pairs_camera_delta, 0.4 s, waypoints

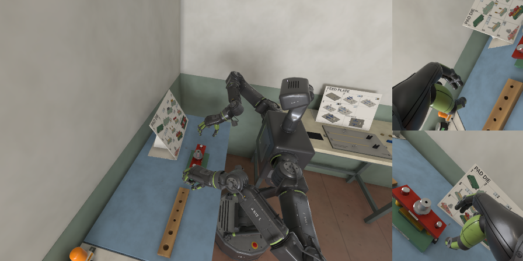R 65 19 1046, -23 74 63, -97 -16 -18, 66, tips 15 6 124, 24 87 125, 6 88 125, -10 40 66, -21 39 60. L -24 220 743, -49 67 56, 67 70 -25, 24, tips 15 -27 124, 24 -66 125, 6 -67 125, -10 -41 66, -21 -39 60. Base. Camera 1758, 6 -75 -66

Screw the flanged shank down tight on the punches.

R: position x=+10 y=-13 z=+10 rotation rx=+0.5 ry=-6.5 rz=-3.1 grip=+1 thumb thumb_x=+0 thumb_y=+0 thumb_z=+0 index index_x=+0 index_y=+1 index_z=+0 ring ring_x=+0 ring_y=+0 ring_z=-1 little little_x=+0 little_y=+0 little_z=+0 | L: position x=+0 y=+0 z=+0 rotation rx=+0.8 ry=-0.1 rz=-0.1 grip=+1 thumb thumb_x=+0 thumb_y=+0 thumb_z=+0 index index_x=+0 index_y=+0 index_z=+0 middle middle_x=+0 middle_y=-1 middle_z=+0 ring ring_x=+0 ring_y=+0 ring_z=-1 little little_x=+0 little_y=+0 little_z=+0 | base forward=+0 left=+0 turn_left=+0.0
